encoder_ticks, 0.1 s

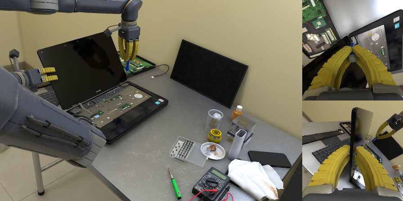R joints 41 -6 -93 97 0 -100 -100, 487 269 900, 89 35 -28, 45 -76 47, 10. L joints 77 8 -73 24 -140 99 152, 822 206 905, 4 0 -100, -22 -98 -1, 0. Camera 19 -612 1428, 65 53 -54, 68 -72 11
2514,1974,986,3156,2052,913,914,10,2927,2134,1221,2318,455,3170,3781,0

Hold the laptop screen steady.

2515,1976,986,3158,2054,915,914,7,2926,2134,1221,2318,455,3169,3781,15
